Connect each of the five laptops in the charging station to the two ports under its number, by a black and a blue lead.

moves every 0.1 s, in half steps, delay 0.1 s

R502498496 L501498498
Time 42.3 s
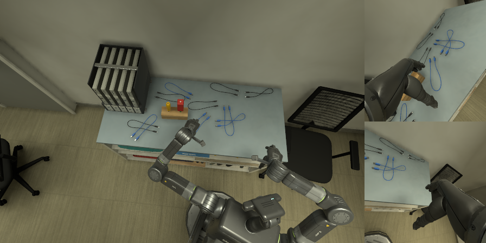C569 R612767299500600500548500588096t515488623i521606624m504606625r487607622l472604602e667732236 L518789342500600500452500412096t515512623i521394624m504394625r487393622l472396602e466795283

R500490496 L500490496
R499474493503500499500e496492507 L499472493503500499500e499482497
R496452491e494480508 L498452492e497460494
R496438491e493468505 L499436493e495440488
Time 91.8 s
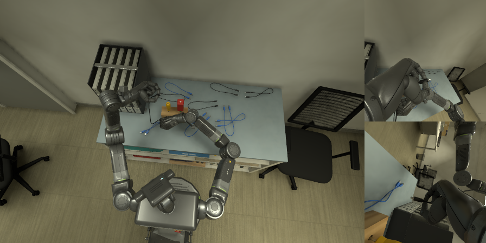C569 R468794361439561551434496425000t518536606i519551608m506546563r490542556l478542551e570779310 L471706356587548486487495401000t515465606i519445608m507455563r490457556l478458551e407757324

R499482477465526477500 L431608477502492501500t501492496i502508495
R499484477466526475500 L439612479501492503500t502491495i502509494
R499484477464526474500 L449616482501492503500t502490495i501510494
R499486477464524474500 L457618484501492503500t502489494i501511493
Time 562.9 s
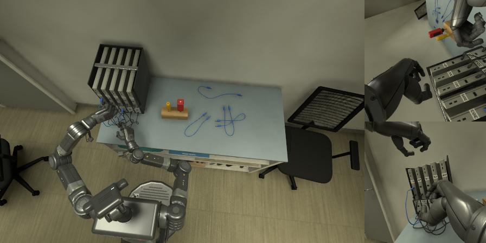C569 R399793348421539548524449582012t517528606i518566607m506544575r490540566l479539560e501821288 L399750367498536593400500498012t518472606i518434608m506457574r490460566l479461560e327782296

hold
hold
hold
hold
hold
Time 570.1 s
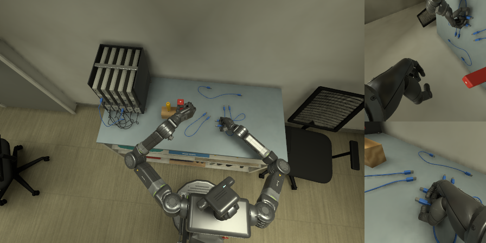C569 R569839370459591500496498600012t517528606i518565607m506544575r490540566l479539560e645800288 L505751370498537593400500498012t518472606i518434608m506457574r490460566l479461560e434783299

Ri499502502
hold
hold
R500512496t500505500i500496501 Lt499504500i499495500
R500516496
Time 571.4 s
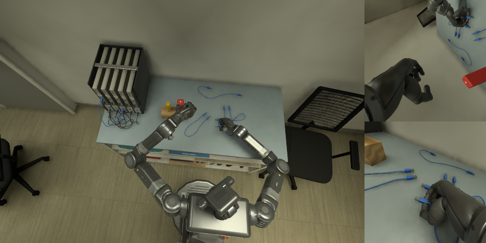C569 R569842370459591499496499600001t518534606i519557608m506544574r490540566l479539559e644801288 L505751370498537593400500498018t517476606i517430608m506457574r490460566l479461560e434783299

Rt501510495m500500497r500500497
R502500496t501512495i502488494m500500497r500500497l501501497
R501488498m500500497
R501468498m500500497r500500497l500500498
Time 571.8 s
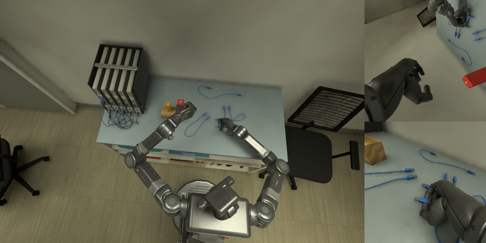C569 R569842370459591498495500600000t518535605i522556608m506544570r490540562l479539556e645801288 L505751370498537593400500498018t517476606i517430608m506457574r490460566l479461560e434783299

R496438500500500504500t501510495i498490494m500500497r500501497l500500498
R489412503502500510500t501506497i497494496m500500497l500500498
R481390510504500518500t501504498i497495497m500500497r500501497l500501498
R473378513505500525500m500500497l500501498e498466517
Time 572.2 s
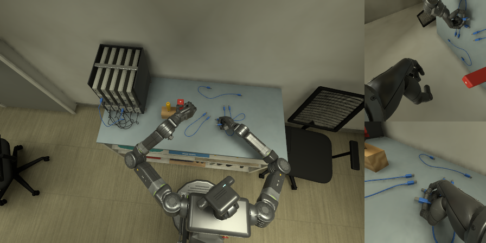C569 R567827371454589499496499600000t517535606i519556608m506544566r490541558l479540553e645797290 L505750370498537593400500498018t517476606i517430608m506457574r490460566l479461560e434783299

R467370514505500530500r500501498e494466520
R466368516504500531500m500501498l500501499e489468521
R466368516505500532500e484470521
R468370517505500532500t500505497i501494496r499501499l500501499
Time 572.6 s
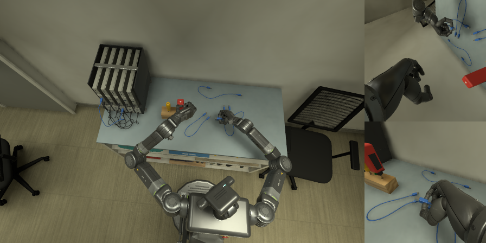C569 R561806374439579501496496600001t518534606i518556608m506544563r490542556l478541551e643790294 L505751370498537593400500498018t517476606i517430608m506457574r490460566l479461560e434783299

R470372514505500532500
R473374513505500532500
R476374512505500532500
R481374510505502532500
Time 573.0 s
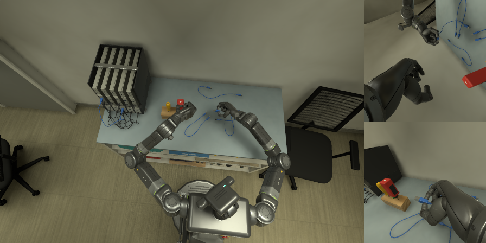C569 R554778377422563504498491600001t517535606i518556608m506545563r490542556l478542551e639785297 L505751370498537593400500498018t517476606i517430608m506457574r490460566l479461560e434783299

R487374507505502532500e482468517
R494376503505500532500e485468515
R499376502505500532500t499505498r500501500e487470511
R504376500504500534500
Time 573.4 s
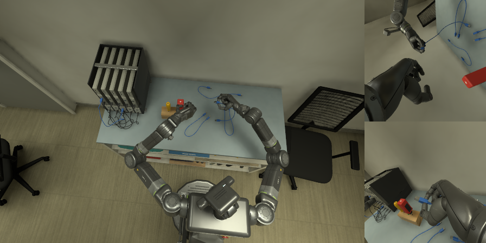C569 R551753379411545506500488599001t517535606i518556608m506545563r490542556l478542551e636779300 L505751370498537593400500498018t517476606i517430608m506457574r490460566l479461560e434783299

R508378498504500534500
R511382497505500532500
R509392496506502523500
R506402497503502515500
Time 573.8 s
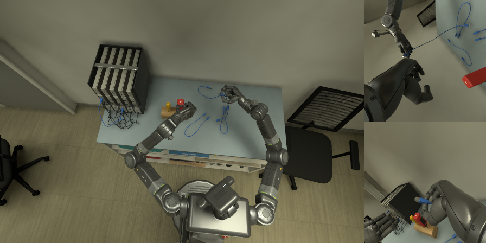C569 R552731379404526507503485599001t516535606i518556608m506545563r490543556l478542551e633774302 L505751370498537593400500498018t517476606i517430608m506457574r490460566l479461560e434783299

R503408495502500508500
R504416497
R502418496
R502420496e481436501 L506498497
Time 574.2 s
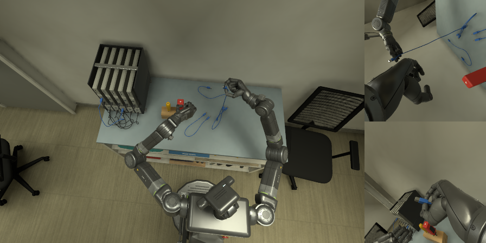C569 R553716379403523507504485599001t516535606i518556608m506545563r490543556l478542551e629764304 L505751370498537593400500498018t517476606i517430608m506457574r490460566l479461560e434783299

R502418496 L524508497
R502420496 L550518495
R504420497 L584536495
R501422498 L610546493
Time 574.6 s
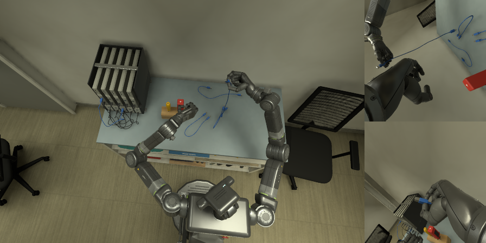C569 R552701379403523507504485599001t516535606i518556608m506545563r490543556l478542551e624751304 L511753370498537593400500498018t517476606i517430608m506457574r490460566l479461560e438784302

R504428497 L625554492
R502440496 L630554490
R503460495 L632556491
L631556493
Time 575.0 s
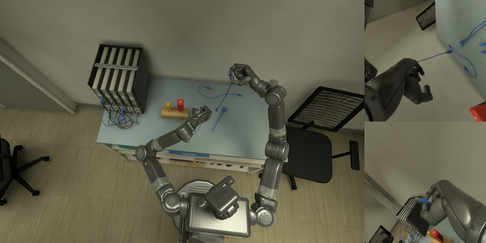C569 R553688379403523507504485599001t516535606i518556608m506545563r490543556l478542551e618741303 L537765369498537593400500498018t517476606i517430608m506457574r490460566l479461560e454790311

L626556493
L622554493
L597540493
R499498497 L570528492
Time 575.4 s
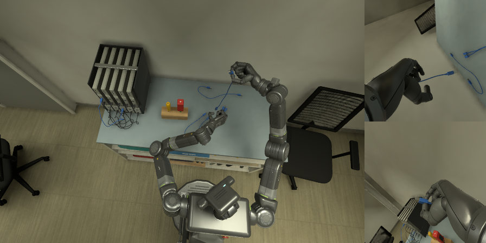C569 R553688379403523507504485599001t516535606i518556608m506545563r490543556l478542551e618741302 L558775368498537593400500497018t517476606i517430608m506457574r490460566l479461560e472795315

L535514494
L514506496
hold
hold
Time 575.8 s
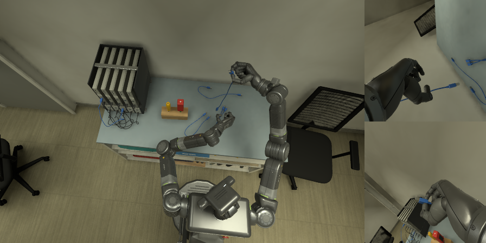C569 R553688379403523507504484599001t516535606i518556608m506545563r490543556l478542551e618741302 L565777368498536593400500498018t517476606i517430608m506457574r490460566l479461560e476796315

hold
hold
hold
L496496498
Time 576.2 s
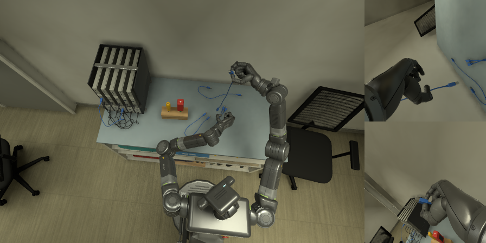C569 R553688379403523507504485599001t516535606i518556608m506545563r490543556l478542551e618741302 L565778368498537593400500498018t517476606i517430608m506457574r490460566l479461560e476796315

hold
hold
L498498499
hold
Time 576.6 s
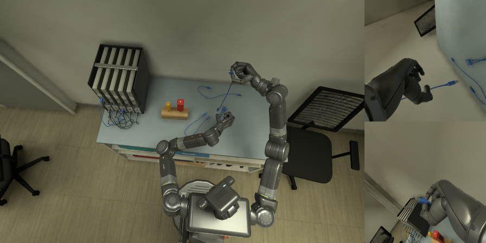C569 R553688379403523507504485599001t516535606i518556608m506545563r490543556l478542551e618741302 L564777368498537593400500498018t517476606i517430608m506457574r490460566l479461560e476796315

hold
hold
hold
hold
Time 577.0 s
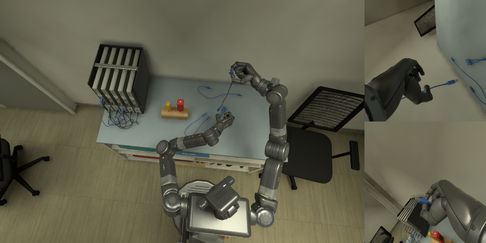C569 R553688379403523507504485599001t516535606i518556608m506545563r490543556l478542551e618741302 L564777368498537593400500498018t517476606i517430608m506457574r490460566l479461560e476796315

hold
hold
hold
hold
L494508506500514500500
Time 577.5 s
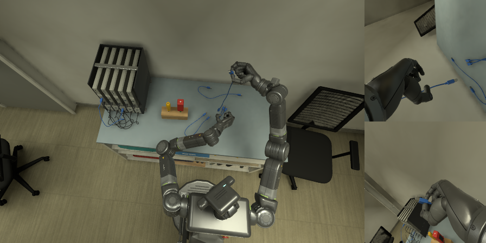C569 R553688379403523507504485599001t516535606i518556608m506545563r490543556l478542551e618741302 L564777368498537593400500498018t517476606i517430608m506457574r490460566l479461560e476796315

L489520517501528503500
L479536532501544503500
L475542539503554504500
L470546543501558503500e438498480
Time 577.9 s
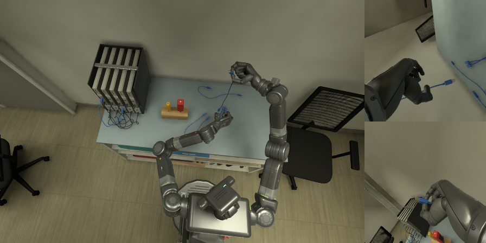C569 R553688379403523507504485599001t516535606i518556608m506545563r490543556l478542551e618741302 L563783372516537592402498518018t517476606i517429608m506457574r490460566l479461560e464796312

L473542542502556501500e466504487
L478534536502548501500e492510494
L484528530502540501500e505508498
L492514516503528499500e512506502
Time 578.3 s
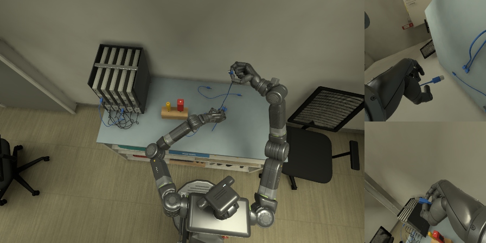C569 R553688379403523507504485599001t516535606i518556608m506545563r490543556l478542551e618741302 L559791380547536580415496552018t517476606i517429608m506457574r490460566l479461560e460797311

L498506504
hold
hold
hold
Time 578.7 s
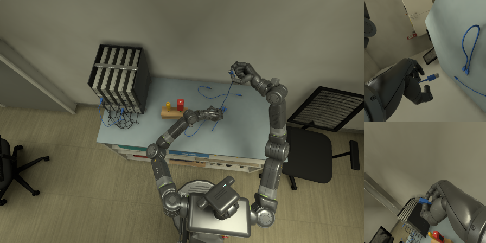C569 R553688379403523507504484599001t516535606i518556608m506545563r490543556l478542551e618741302 L558792381553535577418496557018t517476606i517429608m506457574r490460566l479461560e461798311

hold
hold
hold
L504498497
hold
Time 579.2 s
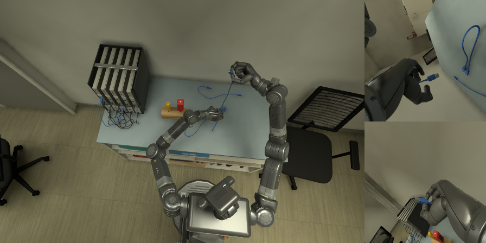C569 R553688379403523507504485599001t516535606i518556608m506545563r490543556l478542551e618741302 L559792381552535577418496557018t517476606i517429608m506457574r490460566l479461560e461798311

hold
L499496497
hold
L503496499
L511498506497500501500
L517498511
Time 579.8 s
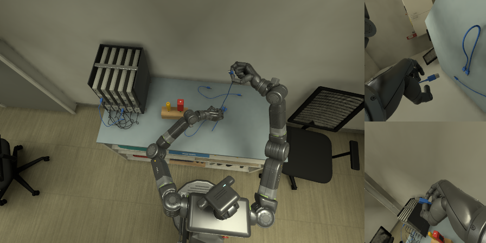C569 R553688379403523507504485599001t516535606i518556608m506545563r490543556l478542551e618741302 L559792381552535577418496557018t517476606i517429608m506457574r490460566l479461560e462798311

L518498512495500502500
L515496510
L511496506
hold
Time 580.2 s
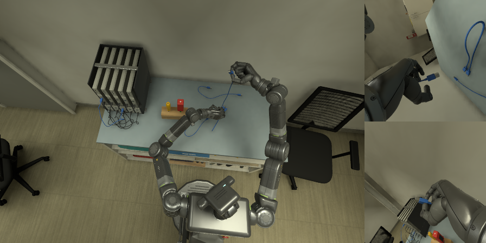C569 R553688379403523507504485599001t516535606i518556608m506545563r490543556l478542551e618741302 L562792384552538576418497557018t517476606i517429608m506457574r490460566l479461560e466796313

hold
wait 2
Lt501496500i501504500
Lt501495500i501505500
Li501505500
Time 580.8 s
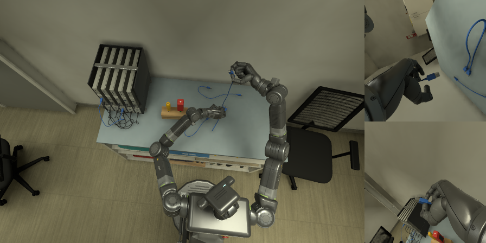C569 R553688379403523507504485599001t516535606i518556608m506545563r490543556l478542551e618741302 L562792384552538576418497557015t517474606i517431608m506457574r490460566l479461560e466796313

Li500505500
Li500505500
Lt500499500i501505500
Lt500498500i501505500
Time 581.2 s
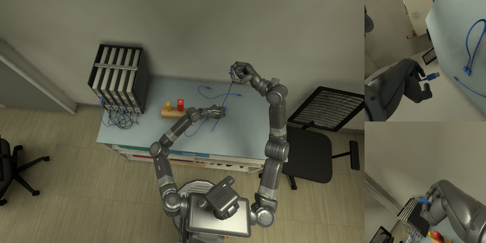C569 R553688379403523507504485599001t516535606i518556608m506545563r490543556l478542551e618741302 L562792384552538576418497557008t518471606i518438608m506457574r490460566l479461560e466796313

Lt500497500i501505500
Lt500496500i500505500
Lt500496500i500505500
Lt500496500i500505500
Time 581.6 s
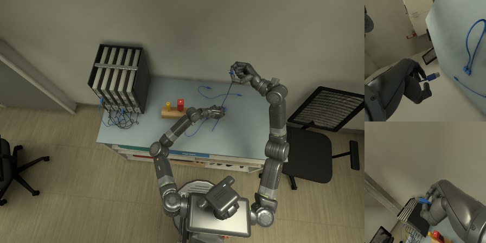C569 R553688379403523507504485599001t516535606i518556608m506545563r490543556l478542551e618741302 L562792384552538576418497557002t518467607i519443608m506457574r490460566l479461560e466796313

Lt500497500i501505500
Lt500497500i501504499
Lt500497500
Lt500500499
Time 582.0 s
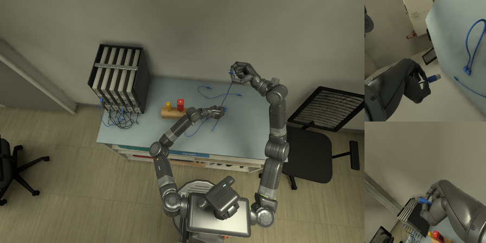C569 R553688379403523507504485599001t516535606i518556608m506545563r490543556l478542551e618741302 L562792384552538576418497557000t518464607i519448609m506457574r490460566l479461560e466796313

Lt501496496i501506496m500500498r500500498l500499498
Lt501491494i502510493m500500497r500500497l500500497
Lt501489493i502511492m500500497l501500497
Li502511493m500500497r500500497l501500497
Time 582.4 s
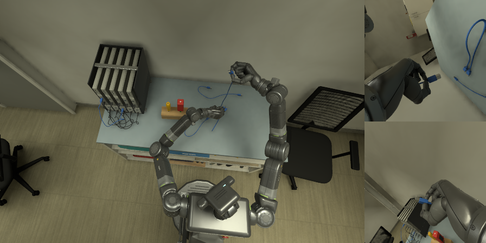C569 R553688379403523507504485599001t516535606i518556608m506545563r490543556l478542551e618741302 L562792384552538576418497557000t518464606i519448608m506457572r490460564l479461557e466796313

Lt501488494i503512493m500500497r500500497
Lm500500497l500500498
Lm500500497r500500497l500500498
Lt501489494i502510493
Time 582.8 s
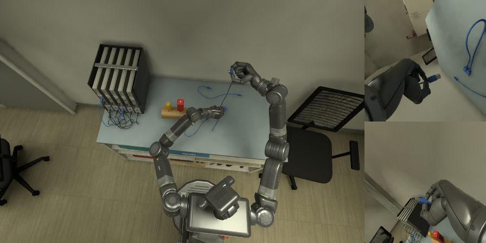C569 R553688379403523507504485599001t516535606i518556608m506545563r490543556l478542551e618741302 L562792384552538576418497557000t518464607i519449609m506457568r490460561l479461555e466796313

Lt500495498i501505497m500500499r500500499
Lt500501500i500499500m500500502r500500502l500500501
Lm500500502r500500502
Lt500502500i500498500
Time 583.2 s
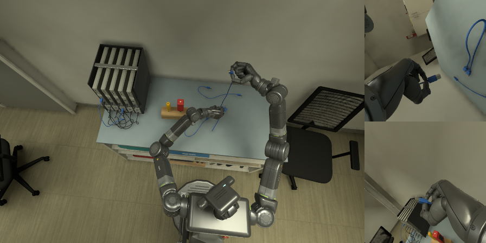C569 R553688379403523507504485599001t516535606i518556608m506545563r490543556l478542551e618741302 L562792384552538576418497557000t518465606i519448609m506457569r491460561l479461555e466796313

Lt500503500i499496500m500500501l501500501
Lt500508500i499489499m500500502r500500502l500500502
Lt500506500m500500502l500500503
Lt500502500m500500502r500500502
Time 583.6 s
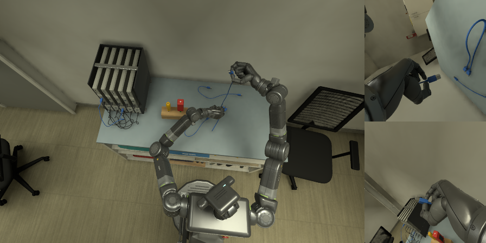C569 R553688379403523507504485599001t516535606i518556608m506545563r490543556l478542551e618741302 L562792384552538576418497557009t518471606i518439608m506457571r491460563l479461557e466796313

Lt500498500m500500502r500500502
Lm500500503l500500502
Lr499500502
hold
L502498501
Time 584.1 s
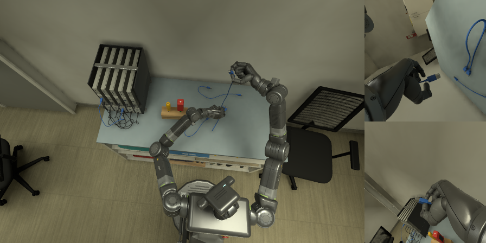C569 R553688379403523507504485599001t516535606i518556608m506545563r490543556l478542551e618741302 L562792384552538576418497557008t518469606i518436608m506457574r490460565l478461559e466796313

L503498504
L504496505
hold
hold
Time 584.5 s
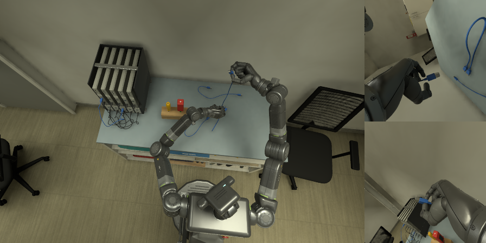C569 R553688379403523507504485599001t516535606i518556608m506545563r490543556l478542551e618741302 L563792385552538576418497557008t518469606i518436608m506457574r490460566l478461560e467796313

hold
Lt500496500i500504500
L499498497t500495500i500505500
hold
Li501505500
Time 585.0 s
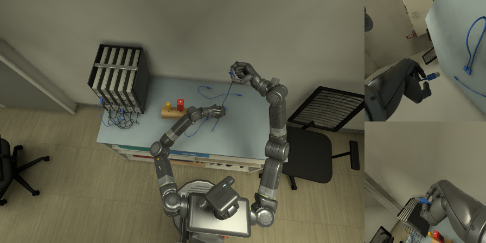C569 R553688379403523507504485599001t516535606i518556608m506545563r490543556l478542551e618741302 L563792385552538576418497557001t518465607i518441608m506457574r490460566l478461560e467796313

Li501505500
Lt500499500i501505500
Lt500498500i501505500
Lt500497500i500504500
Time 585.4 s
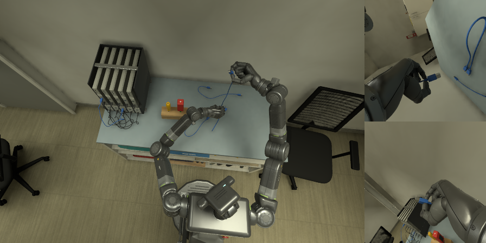C569 R553688379403523507504485599001t516535606i518556608m506545563r490543556l478542551e618741302 L563792385552538576418497557000t518464607i519446608m506457574r490460566l478461560e467796313

Lt500498498i500504498
Lt501492495i501508494m500500497r500499498l501500498
Lt501487493i502512492r500500497
Lm500500497l501500497
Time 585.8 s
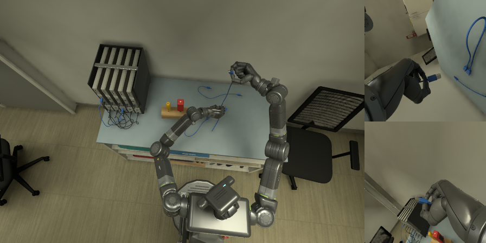C569 R553688379403523507504485599001t516535606i518556608m506545563r490543556l478542551e618741302 L563792385552538576418497557000t518463606i519448608m506457572r490460564l479461558e467796313

Li502511493m500500497r500500497
Lt501489494m500500497r500500497l501500497
Lm500500497
Li501512493m500500497r500499497l500500498
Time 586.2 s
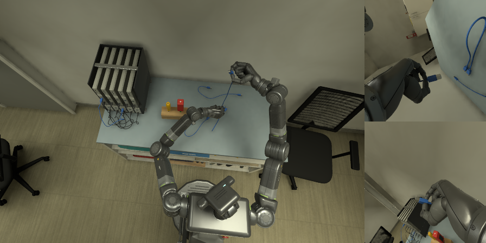C569 R553688379403523507504485599001t516535606i518556608m506545563r490543556l478542551e618741302 L563792385552538576418497557000t518462606i520448608m506457568r490460561l479461555e467796313

Lm500500497l500500498
L501498498498500499500
R512512495500502500500 L501494494492496502500t502488493m500500497r500499498l500499498
R527530492498504499500 L500490487482490504500
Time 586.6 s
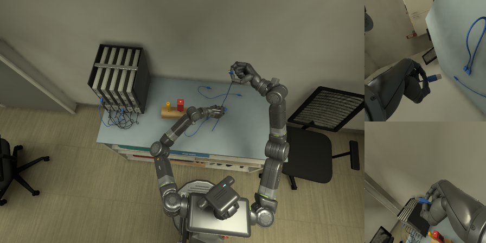C569 R553688379403523508504484599001t516535606i518556608m506545563r490543556l478542551e619741303 L563792385552540576418498557000t518462606i520448608m506457565r490459558l479460553e467796313

R550558488496506498500 L501486480471482507500
R566578483497506496500 L502488479464478508500t501488493m500499499r500499498l500499499
R577598482496506495500e589586482 L501484478461478509500
R580606482496506495500t500506497i502492495e589586473 L501484478460478511500
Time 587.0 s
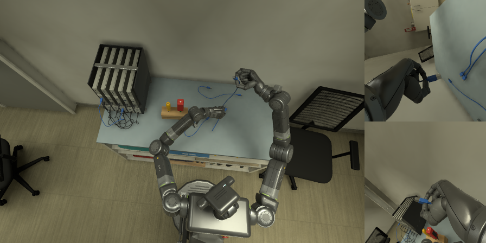C569 R564703377404525512508487599001t516535606i518556608m506545563r490543556l478542551e633755301 L563791381540558571411505546000t518462606i520448608m506456563r490458556l478459552e466789315

R573608482496506495500t500508496i502491494 L501484478460478511500
R563612484497508494500t500509496i502489494 L501486478460476511500
R553616485497508494500t501510495i502489493 L498486478461476509500
R545618488495508493500t501508496i502490494 L498486478461478509500
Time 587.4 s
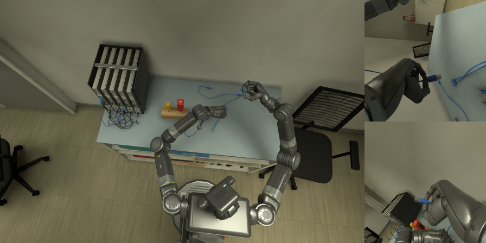C569 R577724374405528516514489598001t515535606i518556608m506545563r490543556l478542551e647771294 L562789377525577559405508530000t517462606i520448608m506456563r490458556l478459551e469782318

R538622489494508494500t501504498i501493496 L499486481461478509500
R532626490495510493500i501494496e545566449 L499486481460478511500
R528626490494510494500 L499486481460478511500
R526626489495510493500 L500486479461478509500
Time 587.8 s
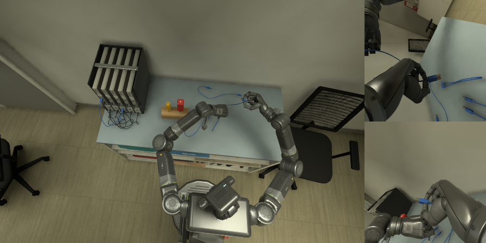C569 R585752373408533522520492598001t515535606i519556608m506545563r490543556l478542551e656784285 L562787372511592537401507511000t517462606i520448608m506456563r490458556l478459551e474775319

R523630483494508494500 L497488480461476509500e526464507
R521628473496506495500 L495488479460474508500
R517624459 L484480483462464503500
R515620447e536544420 L475472482465452493500
